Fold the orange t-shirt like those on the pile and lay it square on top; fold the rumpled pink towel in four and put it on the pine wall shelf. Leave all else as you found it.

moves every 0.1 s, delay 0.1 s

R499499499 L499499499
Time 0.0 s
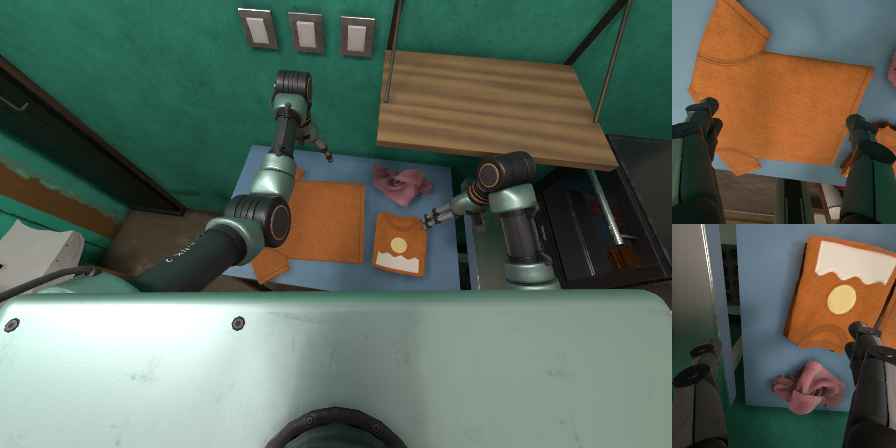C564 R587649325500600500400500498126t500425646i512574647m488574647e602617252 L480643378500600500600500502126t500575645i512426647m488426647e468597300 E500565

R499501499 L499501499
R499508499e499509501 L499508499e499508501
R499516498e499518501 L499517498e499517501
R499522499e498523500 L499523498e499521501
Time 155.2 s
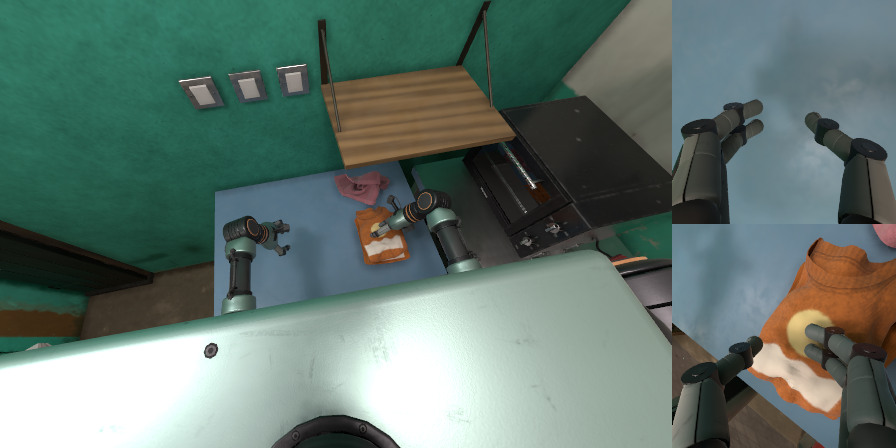C563 R541685338451587503566535567044t500469646i512529647m488529647e583624259 L458692332529591529526522406043t500531645i512470647m488471647e455626238 E490564

R481499499510485500500 L504497498501500498500
R482500500510485501500 L504497498501500498500
R482500501510485501500 L504498498502500497500
R482500501509485500500 L503498498502499497500
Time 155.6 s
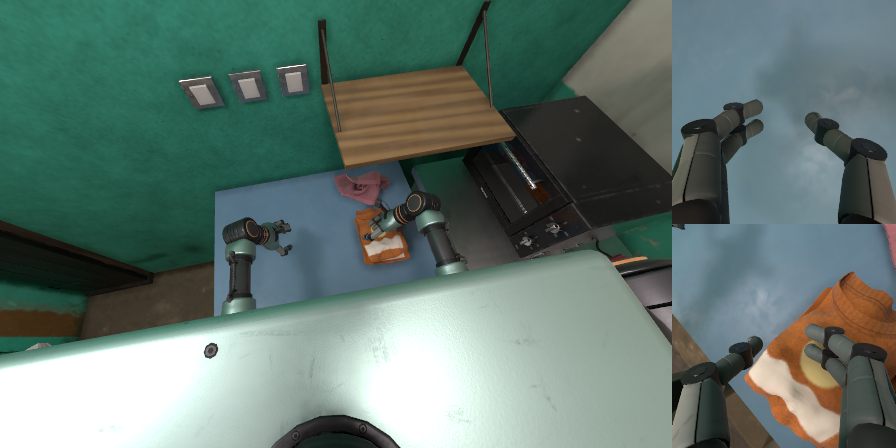C563 R533686338449586505548524585044t500469646i512529647m488529647e577626258 L460691332532590531527523406043t500531645i512470647m488471647e455626237 E490564

R482500501509485500500 L503497498501499498500
R481500502509485501500 L504497498501500498500
R482500503509486501500 L504497499501500497500
R482500503509486500500 L504497499502499497500
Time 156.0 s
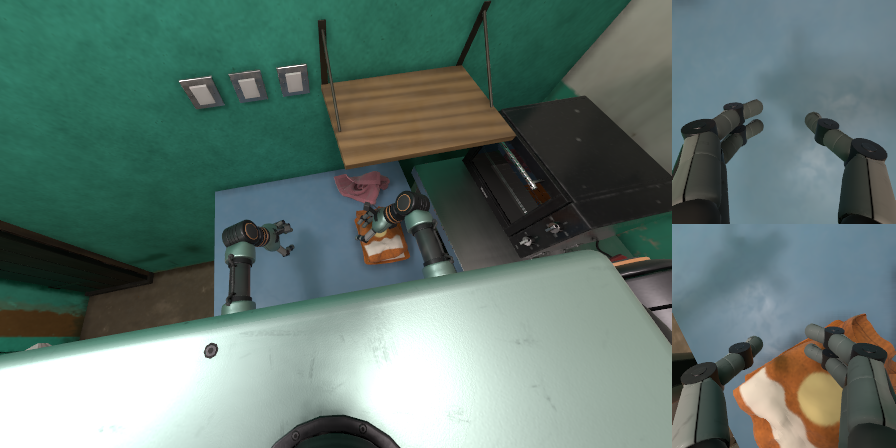C563 R525686339447585505527511596044t500469646i512529647m488529647e570627259 L462690332535588533528524407043t500531645i512470647m488471647e455626235 E490564

R482500503509486500500 L504497498
R482500504508487500500 L504498497501500498500
R483500504508487501500 L503498498501500498500
R483500504508487501500 L503498498501500498500
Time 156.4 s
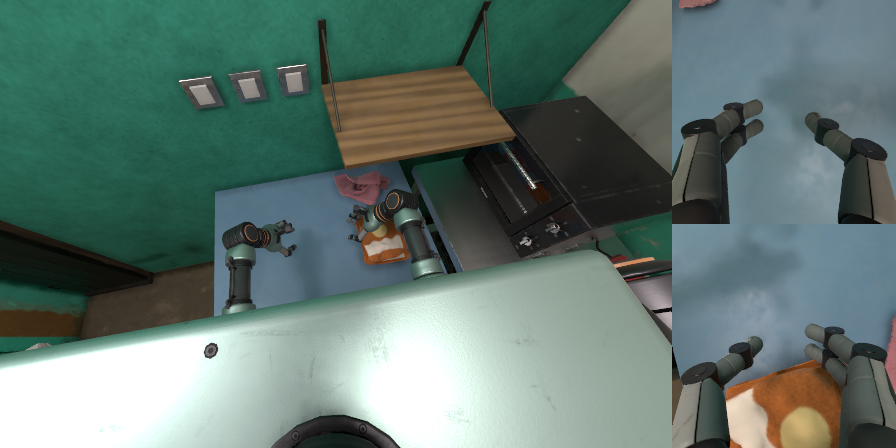C563 R517687341446584504506499600044t500469646i512529647m488529647e563627261 L464689331538586535530525408043t500531645i512470647m488471647e456626234 E490564

R483501504508488500500 L504497498501500498500
R483500505508488500500 L504497499501499498500
R483501505508488501500 L504497499502499497500
R483501505508488501500 L503498498
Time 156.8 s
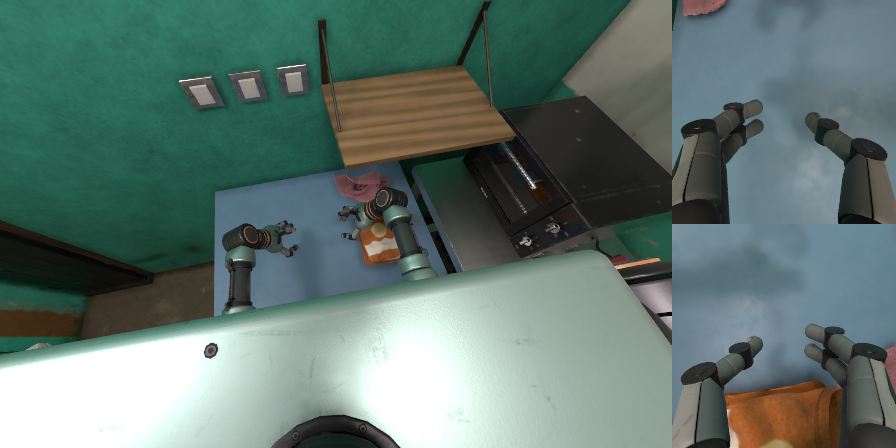C563 R510687343444583504487487598044t500469646i512529647m488529647e557626264 L465689331540584536531525408043t500531645i512470647m488471647e456626232 E490564

R483500505508488500500 L503498498501500498500
R484501504507489500500 L503498498501500498500
R491500503504493500500 L502499498
R497499500 L501499499
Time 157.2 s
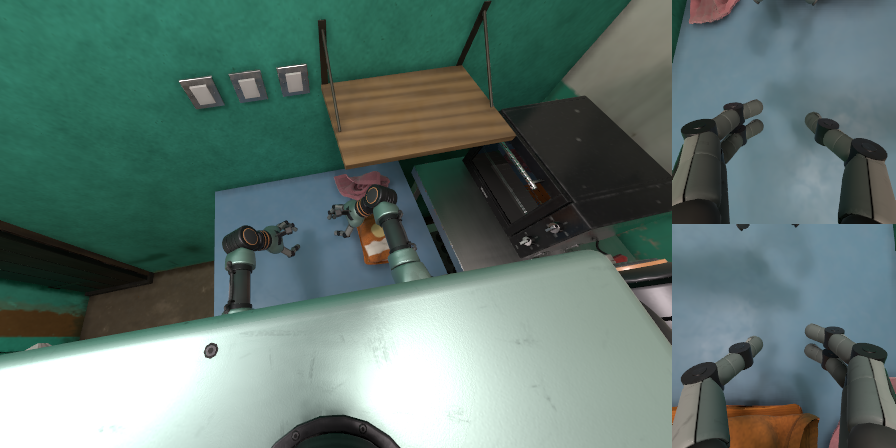C563 R502688346443582503470475592044t500469646i512529647m488529647e552625267 L467688331542582538532526409043t500531645i512470647m488471647e456626231 E490564

hold
hold
L500499499
B496494497
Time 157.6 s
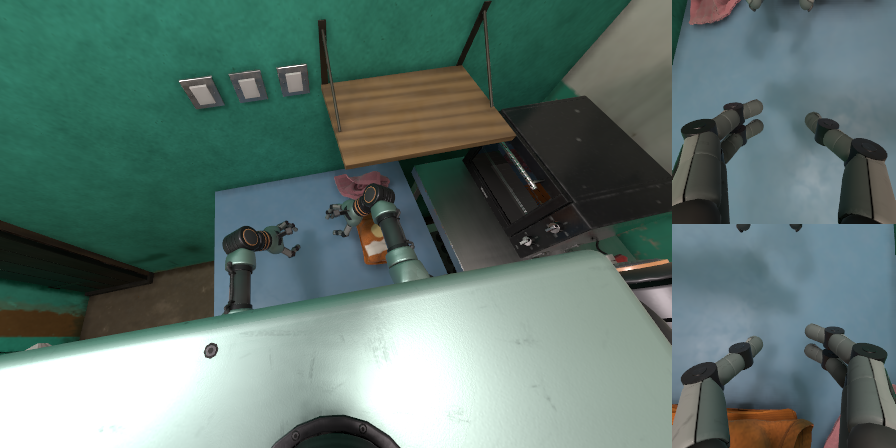C563 R501688346443582503468475591044t500469646i512529647m488529647e552625268 L467688331543582538532526409043t500531645i512470647m488471647e456626231 E490564

B490483491
B482471485
R507498497501500501500 B476461480
B471453477
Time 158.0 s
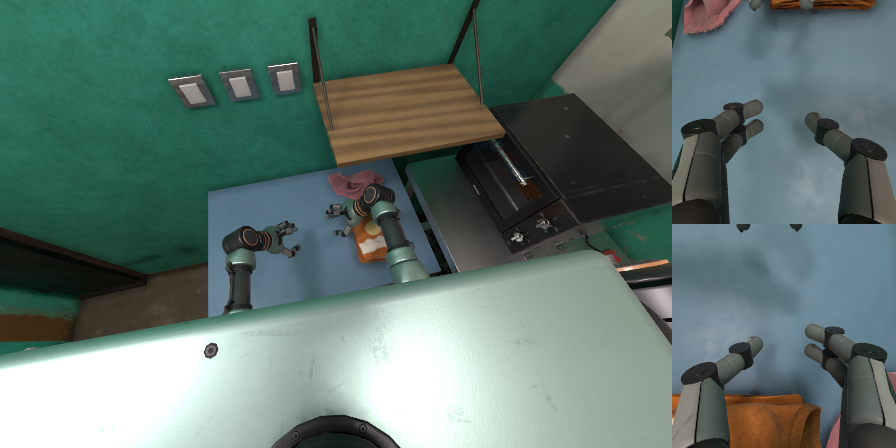C564 R503688345444583503468475591044t500469646i512529647m488529647e555625266 L469688330543582538532525409043t500531645i512470647m488471647e460626230 E490564

B468448474
B468447473
B469450474
B472455477
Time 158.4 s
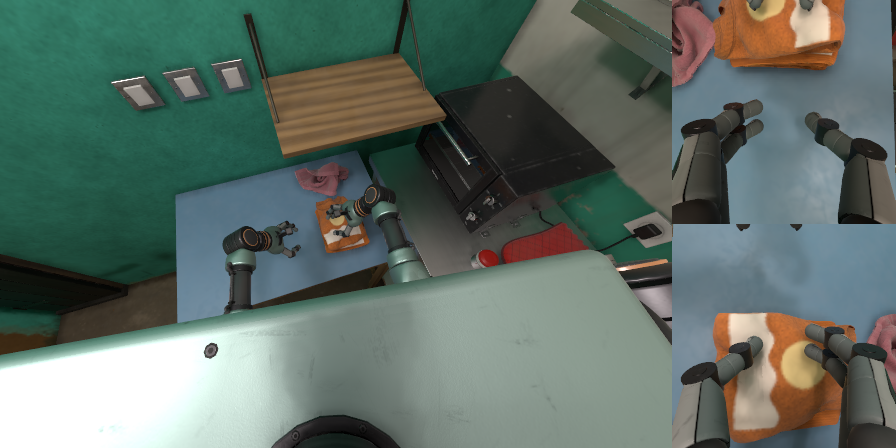C563 R501688346443582503468474591044t500469646i512529647m488529647e551625267 L467688331542582538532526409043t500531645i512470647m488471647e455626231 E490564

B478464481
B484473486
B490484491
hold
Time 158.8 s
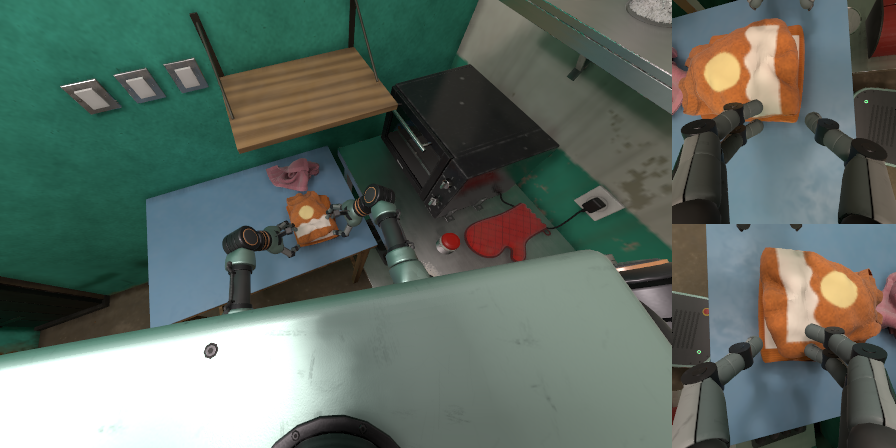C563 R500688346442582503468474591044t500469646i512529647m488529647e550625268 L466688331542582538532526409043t500531645i512470647m488471647e454627232 E490564

hold
hold
hold
hold
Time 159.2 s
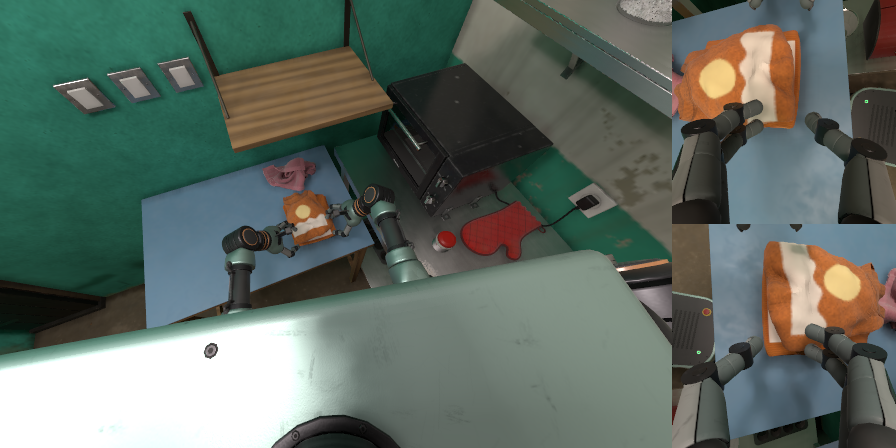C564 R502688346443582503468474591044t500469646i512529647m488529647e552625267 L467688331543582538532526409043t500531645i512470647m488471647e456626231 E490564

hold
hold
hold
hold
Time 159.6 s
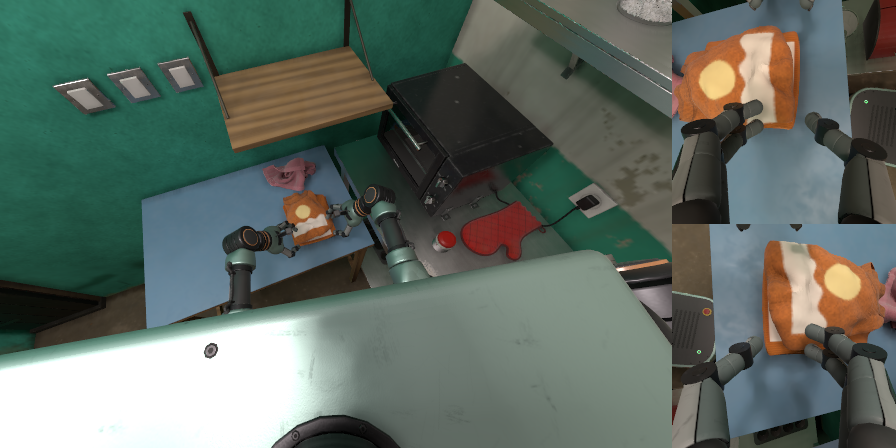C563 R501688346443582503468474591044t500469646i512529647m488529647e551625267 L467688331542582538532526409043t500531645i512470647m488471647e455626231 E490564

hold
E510496
E528489
R501499498 E542483
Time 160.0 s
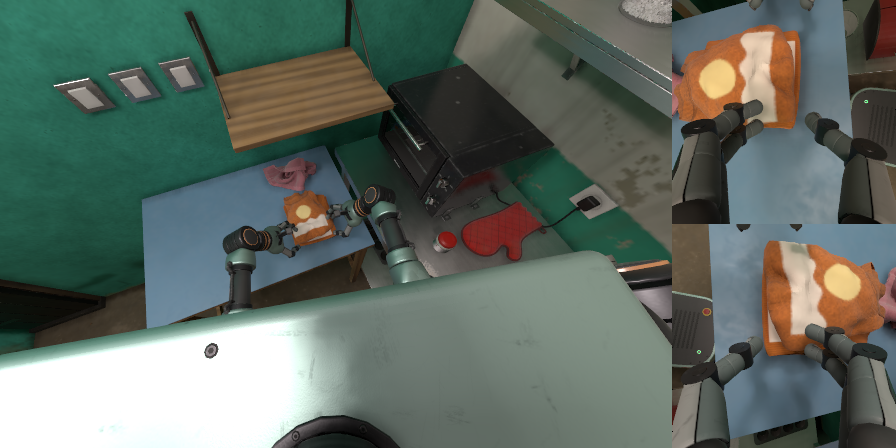C563 R503688346443582504469474591044t500469646i512529647m488529647e552625267 L468688331543582538531526409043t500531645i512470647m488471647e456626231 E491564

E538485
hold
hold
hold
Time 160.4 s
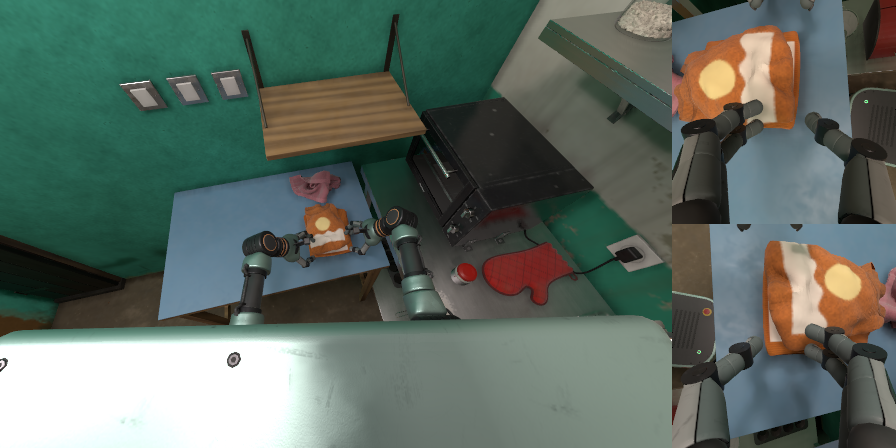C560 R519689344444582512483474595044t500469646i512529647m488529647e556626258 L482689335548582531517526405043t500531645i512470647m488471647e456627238 E499560

hold
hold
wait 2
R498501501 L502501500
R496502503499500500500 L503502502499500500500
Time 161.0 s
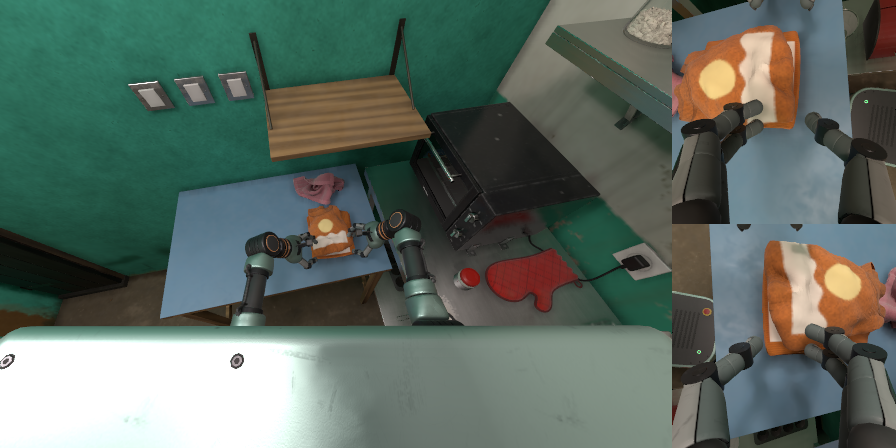C560 R520689344444582513484474595044t500469646i512529647m488529647e556626258 L483689335548582530516526405043t500531645i512470647m488471647e456627238 E500560

R495503504 L504503504
R495504505499500500500 L504505504499500500500
R495506505 L505506504499500499500
R495506505499500499500 L505507505499500499500
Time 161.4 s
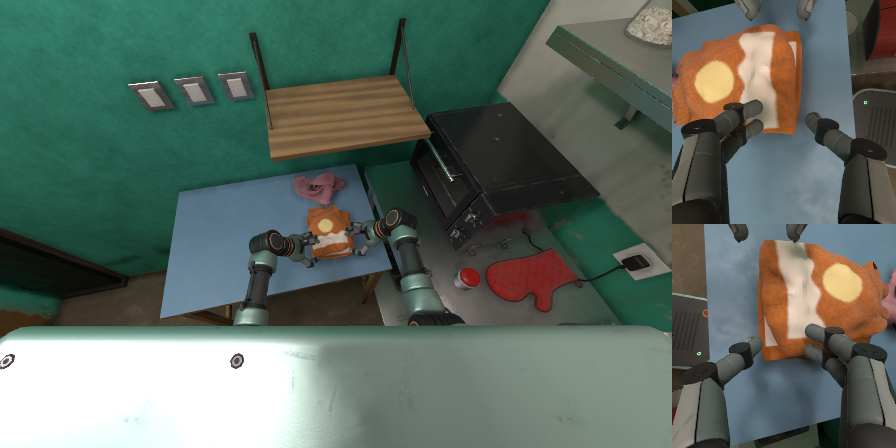C560 R518691346444582511484476596044t500469646i512529647m488529647e555625261 L485691336549582529516524404043t500531645i512470647m488471647e457627241 E500560

R495508504498500499500 L504508505498500500500
R495509504498500500500 L503509504498500500500
R496509504498500500500 L502510502498500500500
R498510502498500499500 L500510502498500500500
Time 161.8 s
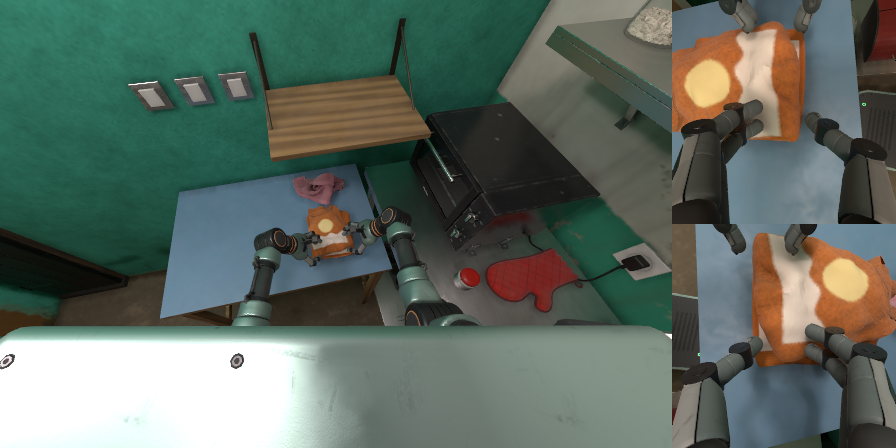C560 R516695348445583509484478596044t500469646i512529647m488529647e554624266 L487695339549583527516521404043t500531645i512470647m488471647e457627245 E500560

R499510501498500499500 L499510501498500500500
R499510501498501499500 L499510500497500501500
R500509500498501499500 L500508500
R500507500498500499500 L501507500498500500500
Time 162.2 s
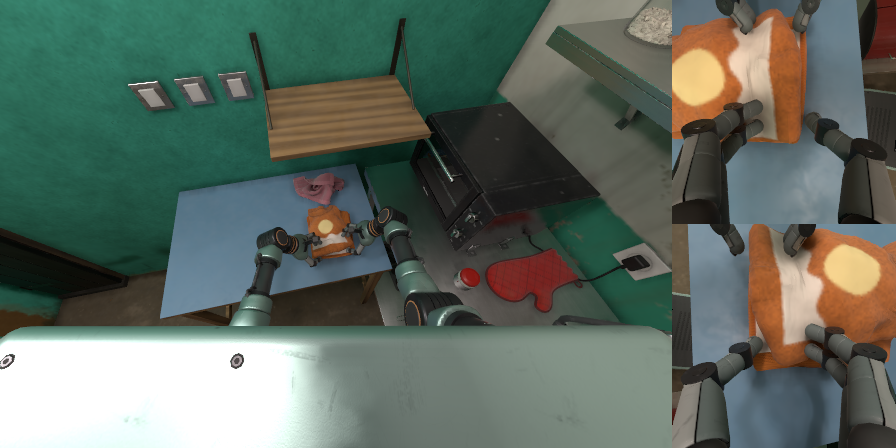C560 R515700349446584507484482597044t500469646i512529647m488529647e554622270 L487700339549584523516518403043t500531645i512470647m488470647e456627249 E500560

R501506500 L500506500
R501505499499500499500 L499505500499500500500
R500503499 L500503499m500500499
hold
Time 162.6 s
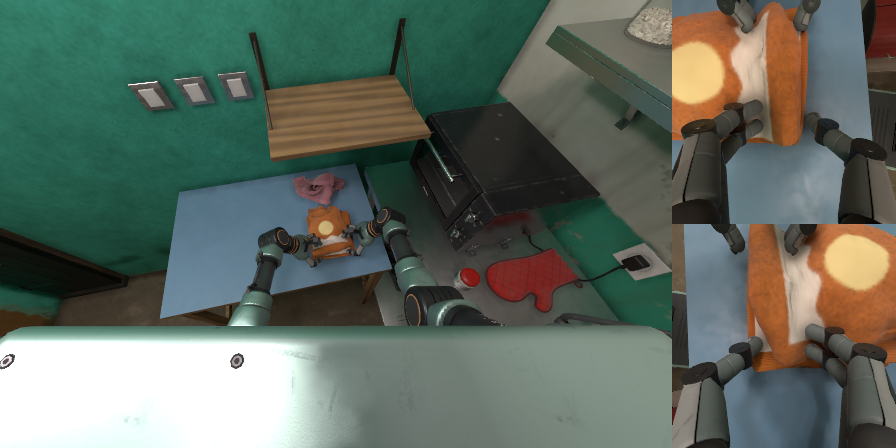C560 R515703349447585505484484597044t500469646i512529647m488529647e554621273 L487703340549584522516516403043t500531645i512470647m488470647e455627252 E500560

hold
hold
Rm500501500
hold
hold
Lm500500501
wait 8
Rm500499500
hold
hold
hold
hold
Lm500501499
hold
hold
hold
Rm500500501
hold
Lm500500501
hold
hold
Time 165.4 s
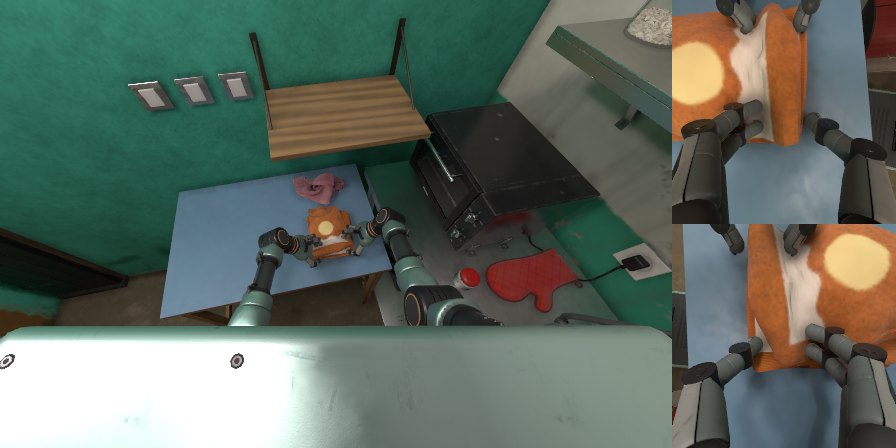C560 R515703349447585505484484597044t500469646i512530647m488530647e554621274 L487703340549584522516516403043t500531645i512470647m488470647e455627252 E500560

Rm500500499
hold
Rm500501499
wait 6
Lm500500499
Rt500501500i500499500 Lt500499500i500501500m500501499
R500498500498500500500t500505500i500495500m500496500 L500499499497500500500t500495500i500505500m500505500
R500497500494500499500 L500497500494500500500
R500497501493500499500t500505500i500495500m500496500 L500497501494500499500t500495500i500505500
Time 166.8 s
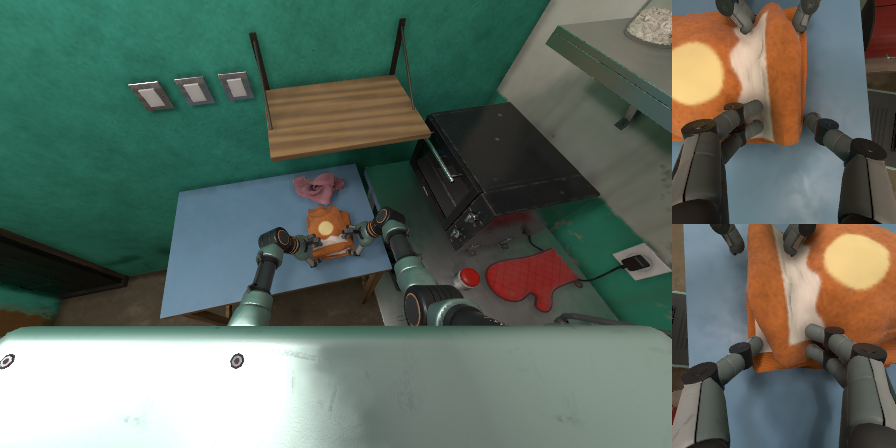C560 R515703349447585504484485598042t500470646i512529647m488530646e554620275 L487703340549585520516514402041t500530645i512471647m488471646e455626253 E500560

Rt500505500i500495500m500496500 L500499501t500495500i500505500m500505500
R500499500t500505500i500495500m500496500 L499500501499500500500t500495500i500505500m500505500
R500499500t500505500i500495500m500496500 L499499500t500495500i500505500m500505500
Rt500505500i500495500m500496500 L500499500t500495500i500505500m500505500
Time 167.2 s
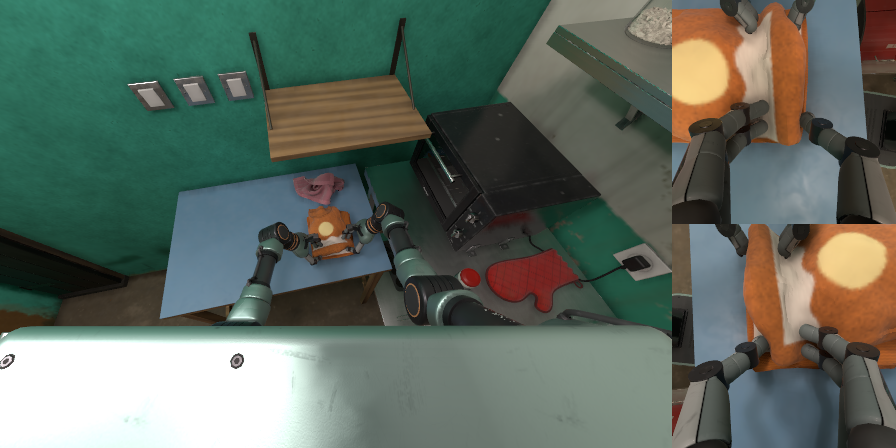C560 R515702349448585499484492598031t500476646i512523647m488525646e554618278 L487702340550585516516509402029t500523645i512478647m488476647e455626255 E500560

R500499501t500505500i500495500m500496500 L500499501t500495500i500505500m500506500
R500499502t500505500i500495500m500496500 Lt500495500i500505500m500506500
R500499502t500505500i500495500m500495500 L500499501t500495500i500506500m500506500
Rt500506500i500495500 Lt500495500i500506500m500506500
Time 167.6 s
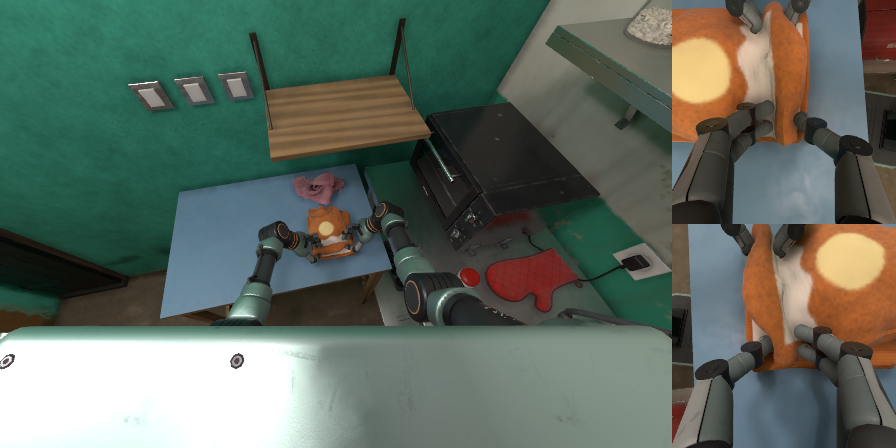C560 R515702350448585499484492598021t500482646i512518647m488522646e554618280 L487702341549586516516509402019t500518645i512483647m488482647e455626257 E500560

Rt500506500i500494500m500495500 Lt500495500i500506500m500506500
Rt500506500i500494500m500495500 Lt500495500i500506500m500506500
Rt500506500i500494500m500495500 Lt500495500i500507500m500506500
Rt500507499i500494499m500494499 L500500499t500494499i500507499m500507499
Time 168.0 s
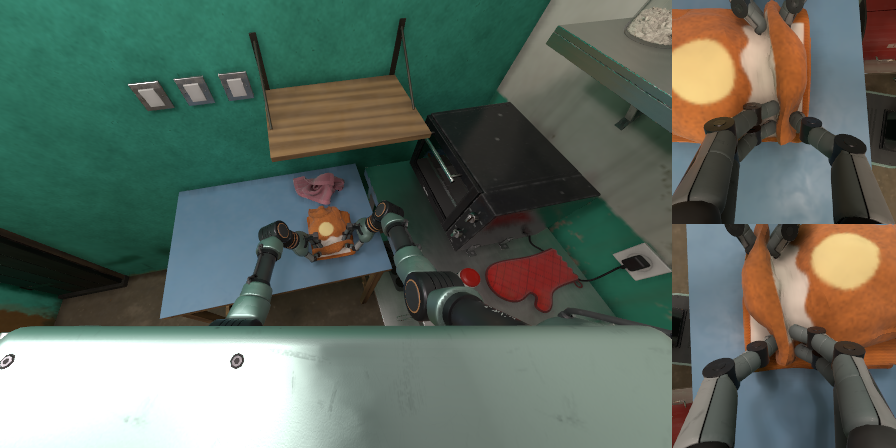C560 R515702351448585499484491598012t500487646i512512647m488518647e554618280 L487702341549586516516509402009t500514646i512488647m488487647e455626257 E500560

Rt500507499i500493499m500493499 Lt500493499i500508499m500508499
Rt500502499i500492499 Lt500498499i500509499m500508499
Ri500497499m500493500 Lt500496498i500505498m500504498
Ri500497498m500493499 Lt500485494i500512495m500512495
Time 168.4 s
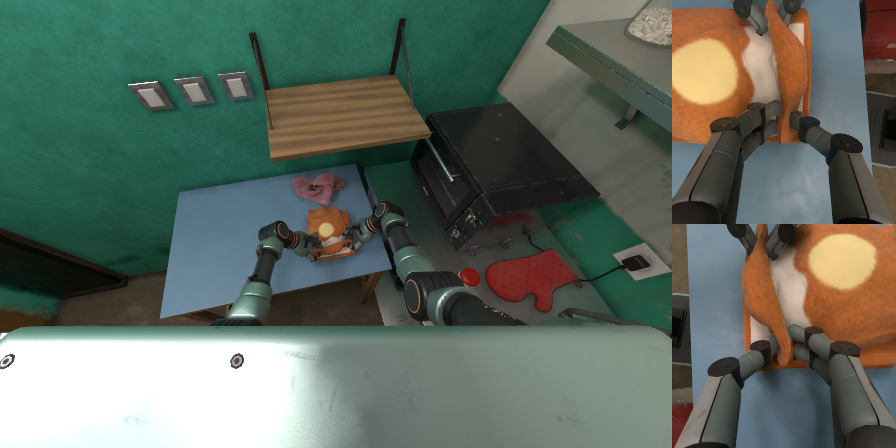C560 R515702351448585499484491598008t500489647i512511648m488516647e554618280 L487702341549585516516509402006t500513647i512491649m488489648e455626257 E500560

Rm500492499 L500499499t500475488i500518490m500518491
Rm500491498 Lt500470484i500523488m500522489
hold
Rm500494499
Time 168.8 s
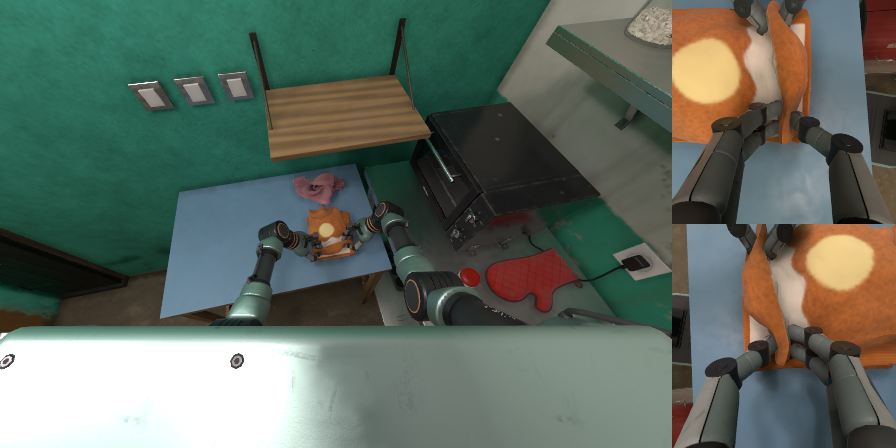C560 R515702351448585499484491598008t500487647i512511648m488512648e554618280 L487702341549586516516509402004t500512647i512492648m488491648e455626257 E500560

Rt500511495i500492497m500492496
Rt500520491i500485494m500485493
Rt500527485i500479490m500478489
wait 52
R500497499501500500500 L500497500501500500500
R500494499502500500500 L499494501502500500500
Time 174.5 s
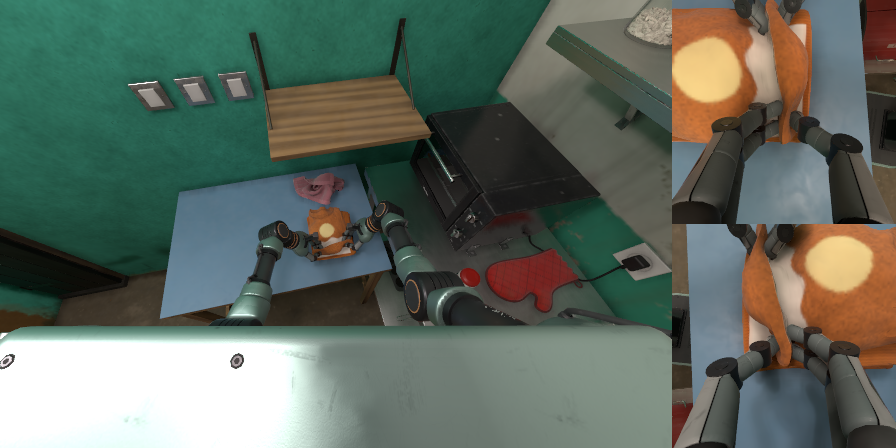C560 R515702351448585499484491598004t500489646i512510647m488510648e554618280 L487702341549585516516509402004t500512647i512492648m488491648e455626257 E500560

R501491499503500501500 L499491501503500500500
R501489499503500501500 L499489502503500501500
R501488499504500501500 L499488503504500501500
R500487499505500501500 L499487504505500501500
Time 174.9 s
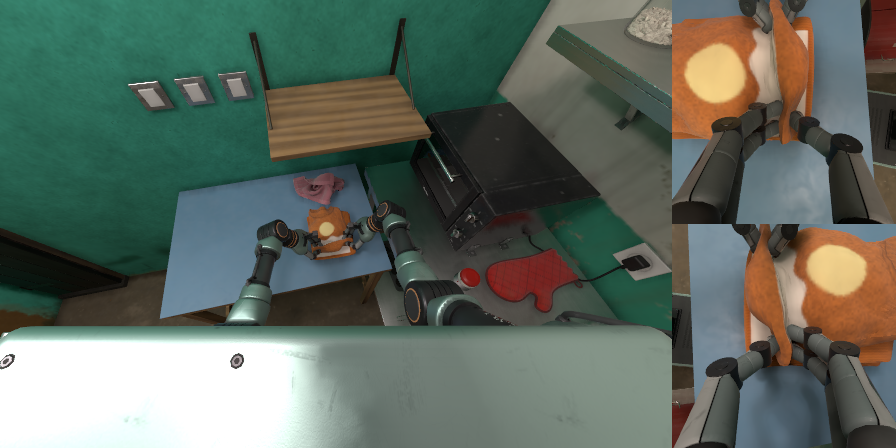C560 R515699351447585503484487598004t500489646i512510647m488510647e554620276 L486699343549585519516513402004t500512647i512492648m488491648e455626255 E500560

R500486499505500501500 L499486504505500501500
R501486499504500501500 L499486504505500500500
R501487499504500502500 L499487504504500500500
R501489500504500501500t500525486 L499489503504500501500
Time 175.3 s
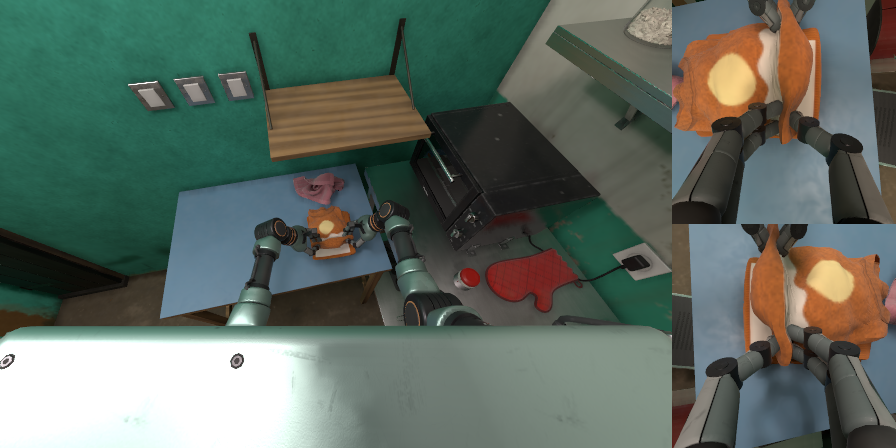C560 R516693351446584508484480597004t500490646i512510647m488510648e554622270 L486693345548584525516520403004t500512646i512492648m488491648e456626252 E500560

R501491499503500501500 L499491502
R500492499502500501500 L499493501503500500500
Lt500472485
hold
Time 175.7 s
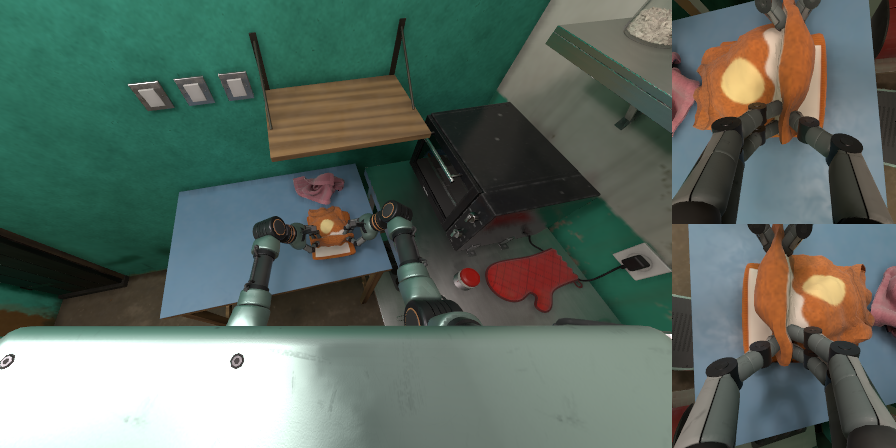C560 R516690351444582512484476596004t500490646i512510647m488510648e554623267 L485690346547583529516524404004t500512646i512492648m488491648e456627251 E500560

hold
L500499500
hold
R500496500501500500500 L500496500501500500500
R500491502503500501500 L499491502502500501500
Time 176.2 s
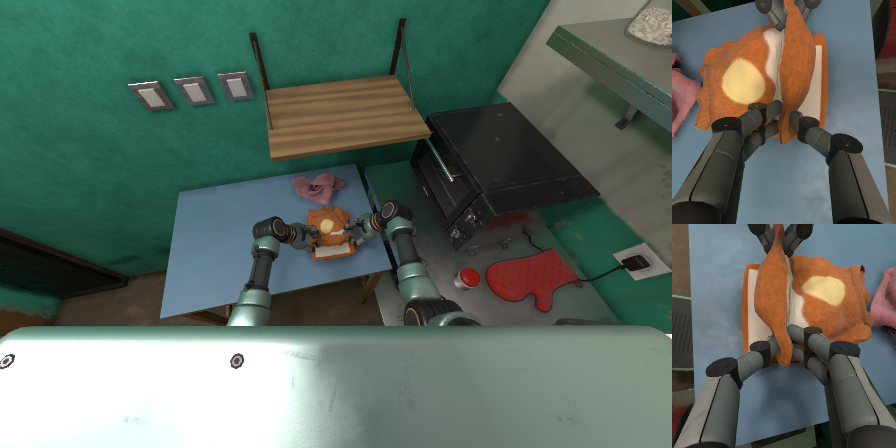C560 R516690351444582512484476596004t500490646i512510647m488510648e554623267 L485690346547583529516524404004t500512646i512492648m488491648e456627251 E500560

R500487504504499501500 L499487503504500501500
R500486505505499501500 L499486504505500501500
R500484506506500501500 L498484506506501501500
R499482507506500502500 L498482508506501501500
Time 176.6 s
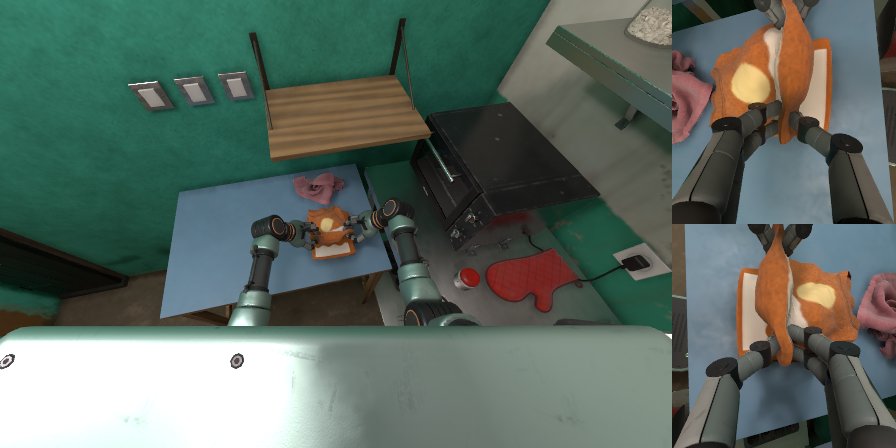C560 R515685353443581515484471594004t500490646i512510647m488510648e554624266 L485685348546582533516529406004t500512646i512491648m488491648e457627249 E500560

R499481509507499502500 L498481509506500501500
R499480510507499502500 L498480510507500501500
R499479512508500502500 L497479512509500501500
R499478514510500502500 L497478513511500501500
